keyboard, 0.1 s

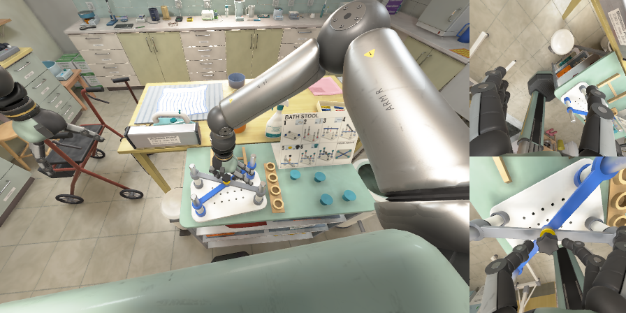R -34 588 332, 0 100 0, 99 0 -14, 46, tips 0 -33 145, 23 103 129, 0 31 146, -23 102 129. L -496 399 312, 0 100 -1, 64 1 77, 126, tips 0 76 145, 23 -74 147, 0 -74 147, -23 -74 147. Base. Camera 764, 0 80 59, 100 0 0

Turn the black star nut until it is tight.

R> q12 x6 thumb 0 3 -1 middle 0 -3 0
